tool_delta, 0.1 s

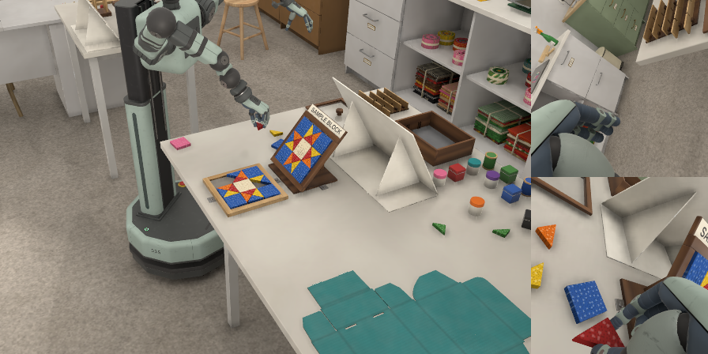R -15 986 1726, 2 100 3, 97 -1 -24, 10, tips 13 23 104, 13 54 106, 5 37 56, -8 35 50. L 145 878 2363, -1 100 1, -99 -1 16, 81, tips 13 10 103, 18 -89 104, 3 -89 105, -11 -90 102. Base. Camera 1929, 0 57 82, 100 0 0

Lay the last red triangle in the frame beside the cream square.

R446511504500503492490t500505499i501493498m500500500r500500500 L500500500 B500500500
